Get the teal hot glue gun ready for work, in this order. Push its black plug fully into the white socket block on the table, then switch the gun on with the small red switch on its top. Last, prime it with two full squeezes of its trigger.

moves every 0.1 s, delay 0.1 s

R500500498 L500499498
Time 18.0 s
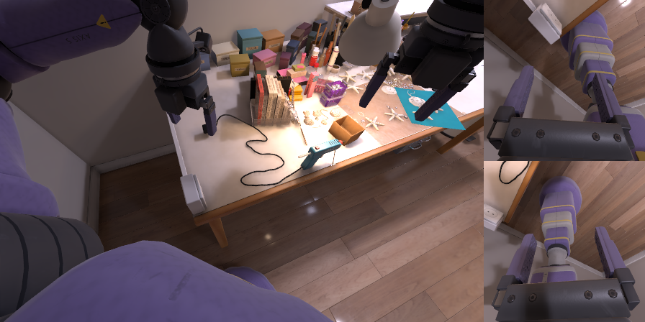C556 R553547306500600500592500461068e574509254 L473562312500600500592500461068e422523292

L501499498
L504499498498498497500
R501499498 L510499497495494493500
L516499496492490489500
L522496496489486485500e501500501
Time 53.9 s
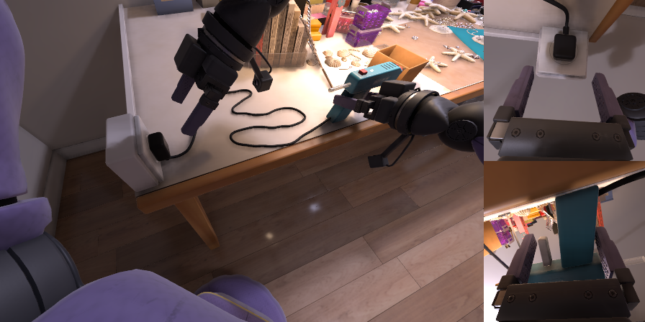C556 R552560332460537584408485463068e585539237 L473547303438574474537499407068e453496291

R495499497
R496499498
R497500498
hold
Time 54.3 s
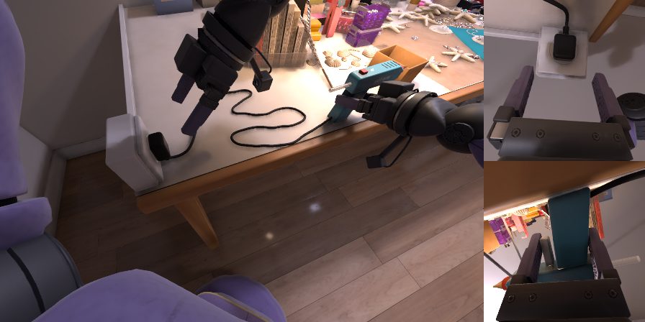C556 R551560332460537584408485463050e585539237 L473547303438574474537499407068e453496291

R497500498499500500490
hold
hold
hold
R500499499500500499511
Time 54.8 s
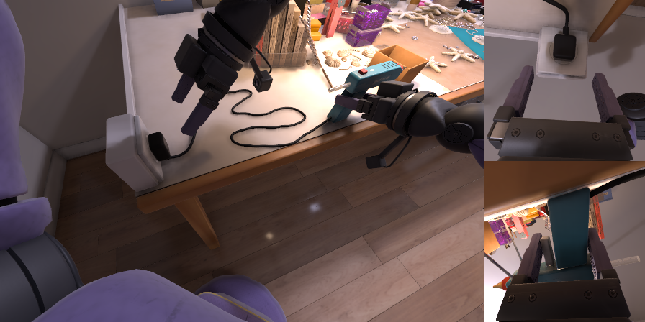C556 R551560332460537584408485463049e585539237 L473547303438574474537499407068e453496291

R502499500500500499519
R502499500
R500498498
R503495489
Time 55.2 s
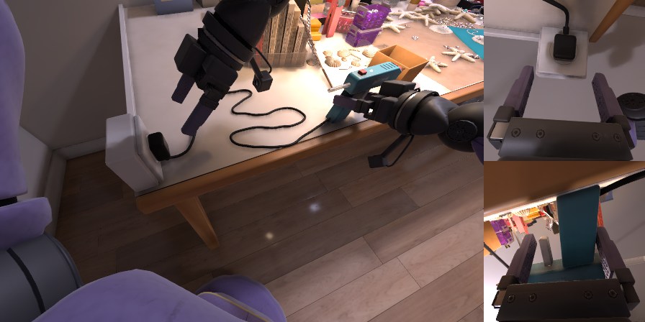C556 R552560332460537584408485463068e585539237 L473547303438574474537499407068e453496291

R507491481
R508487478
R508484477
R509479475
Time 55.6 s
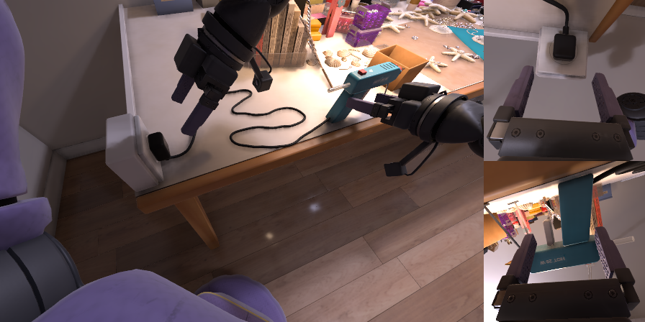C556 R556556324460537584408485463068e588537231 L473547303438574474538499407068e453496291

R510474474
R510471474
R509472476
R505483485
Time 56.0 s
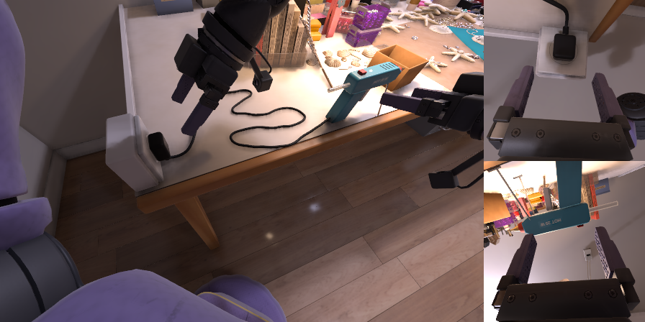C556 R561545313461537584408485464068e591533220 L473547303438574474538499407068e453496292

R500493495 L499500499
R498498499
hold
hold
